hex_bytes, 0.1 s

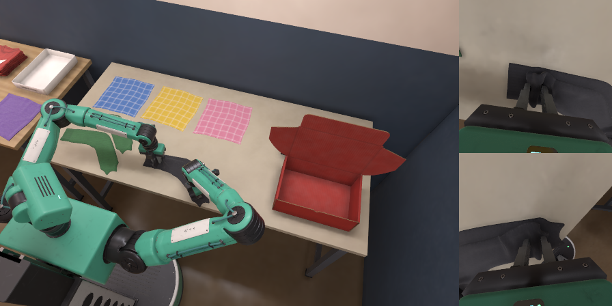R -134 1183 545, 0 100 0, 46 0 -89, 24. L -346 1183 718, 0 100 -1, 99 0 -16, 23. Base. Camera 2019, 1 84 54, 100 -1 0

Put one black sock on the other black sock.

80281A8028088017FFB808067EA7F97F6805803B6D800800800
